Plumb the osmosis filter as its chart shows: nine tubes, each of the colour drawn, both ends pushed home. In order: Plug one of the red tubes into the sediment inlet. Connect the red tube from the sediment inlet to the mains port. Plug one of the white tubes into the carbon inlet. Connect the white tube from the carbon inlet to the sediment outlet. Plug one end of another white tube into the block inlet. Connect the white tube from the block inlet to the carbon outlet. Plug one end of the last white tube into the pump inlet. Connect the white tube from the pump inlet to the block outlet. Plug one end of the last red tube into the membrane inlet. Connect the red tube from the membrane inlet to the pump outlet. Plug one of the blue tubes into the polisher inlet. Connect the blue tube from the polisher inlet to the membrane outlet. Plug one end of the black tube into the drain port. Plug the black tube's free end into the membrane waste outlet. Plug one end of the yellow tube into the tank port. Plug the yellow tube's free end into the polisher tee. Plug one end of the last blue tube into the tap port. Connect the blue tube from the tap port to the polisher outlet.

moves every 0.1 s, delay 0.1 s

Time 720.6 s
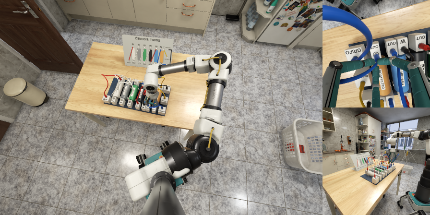C569 R484746352500600500442500582005t500491699i508504699m492504699e567641355

R499506499i499500500
R500505499
R500504499
hold
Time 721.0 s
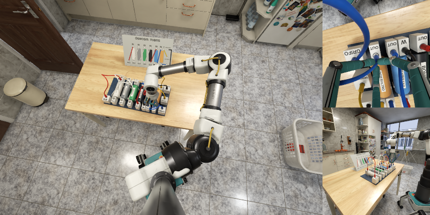C569 R484748352500600500442500582005t500491699i508504699m492505699e566642355

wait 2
Rt500504500i496498500m504497500
hold
Rt500505500i496498500m504497500
Rt500506499i494497499m506496499
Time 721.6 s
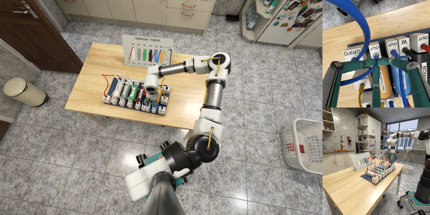C569 R484749352500600500442500581004t500492700i507504700m492505700e566642355

Rt500503499m502499499
Rt500501499i497498499
Rt500509497i488494495m511493495
Rt500516494i480489491m520488491
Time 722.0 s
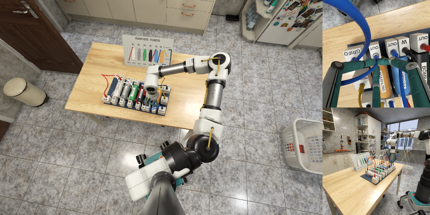C569 R484749352500600500442500581004t500492700i507504700m492505700e566642355

Rt500522491i473485486m527484486
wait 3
R500500498
R501501497
R501503497
